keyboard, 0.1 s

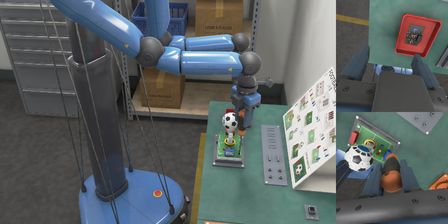R 238 838 1066, 0 100 -1, 54 0 -84, 33. L 267 929 1393, 0 100 0, -15 0 -99, 84. Base. Camera 1045, -2 60 80, 100 3 0

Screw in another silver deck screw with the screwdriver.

R> r4 q4 x33
